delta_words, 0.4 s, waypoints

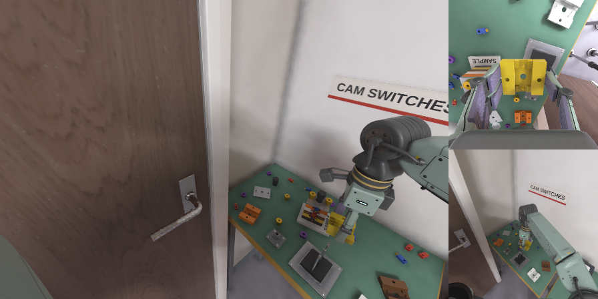R 291 398 274, 1 100 1, -57 2 -82, 63. Base. Camera 549, 0 55 84, 100 0 0

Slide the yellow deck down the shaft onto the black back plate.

R left 40 down 27 near 29 cw 16 tipleft 1 close 6 B500500500
